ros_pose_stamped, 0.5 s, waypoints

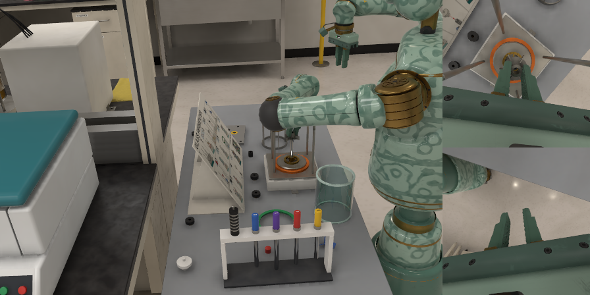R 389 -369 341, 0 0 -100, 88 -48 0, 22. L 447 -57 186, 28 -19 -94, -56 -83 0, 18. Base. Camera -157 1298 982, 48 -72 -50, -85 -53 -6
right_pose: {position: {x: 0.3888, y: -0.3686, z: 0.3414}, orientation: {x: 0.861, y: 0.509, z: 0.000, w: 0.000}}
right_gripper: {position: 0.0224}
left_pose: {position: {x: 0.4467, y: -0.0572, z: 0.1862}, orientation: {x: 0.942, y: -0.288, z: 0.166, w: 0.052}}
left_gripper: {position: 0.0176}
base: {forward: 0.0000, left: 0.0000, turn_left: 0.000}

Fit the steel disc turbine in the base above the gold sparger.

left_pose: {position: {x: 0.4463, y: -0.0573, z: 0.1690}, orientation: {x: 0.942, y: -0.288, z: 0.166, w: 0.052}}
left_gripper: {position: 0.0000}
